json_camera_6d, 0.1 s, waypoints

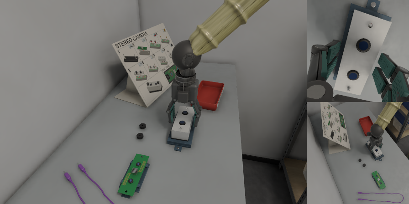R 108 57 720, 5 84 54, 96 12 -27, 74. Camera 498, -5 -84 -54
{"arm": {"position": [0.108, 0.057, 0.720], "rotation": [0.286, -0.528, 0.800, 0.957, 0.116, -0.266], "gripper": 0.074}}

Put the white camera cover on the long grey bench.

{"arm": {"position": [0.108, 0.056, 0.720], "rotation": [0.286, -0.528, 0.800, 0.957, 0.116, -0.266], "gripper": 0.052}}
